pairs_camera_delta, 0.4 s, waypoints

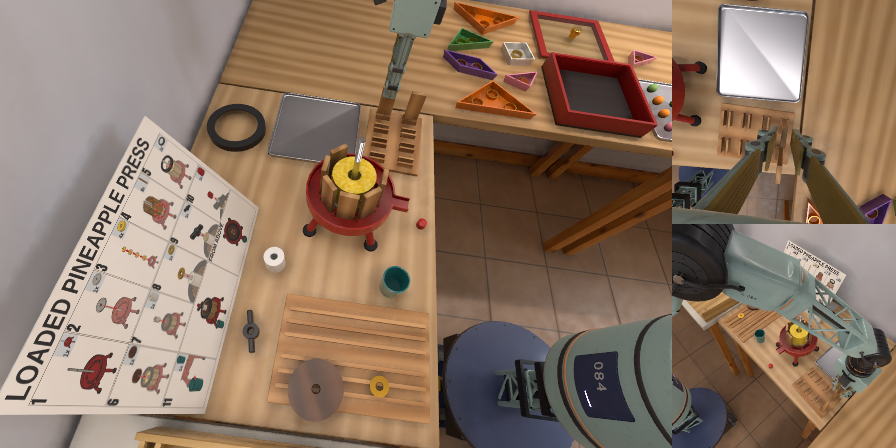R 140 -350 812, -8 44 89, 17 -88 45, 28. Base. Camera 680, 8 -44 -89

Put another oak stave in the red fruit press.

position x=+0 y=+1 z=+0 rotation rx=+0.2 ry=-0.2 rz=+0.1 grip=-28 | base forward=+0 left=+0 turn_left=+0.0
